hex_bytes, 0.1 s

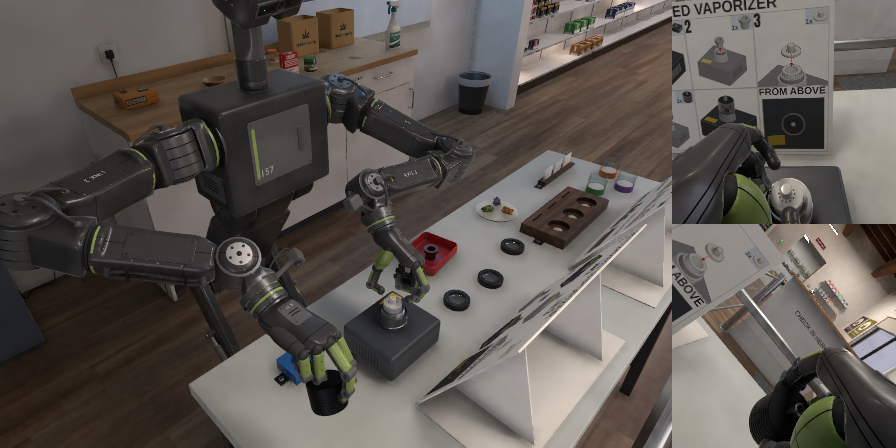R -30 565 436, 21 90 -38, 78 -38 -49, 46, tips 15 15 124, 24 75 126, 7 77 126, -10 43 56, -22 42 51. L 88 610 662, -22 87 -45, -89 0 45, 24, tips 16 -19 106, 16 -75 108, 6 -43 74, -10 -40 65, -22 -40 58. Base. Camera 734, -2 55 84, 100 3 0

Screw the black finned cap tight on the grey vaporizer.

9188057AC87A85271FAEC8008008008008008008008008008008008008008008007847D376E79B8F2885BFF800800800800800800800800800800800800800800800800800800
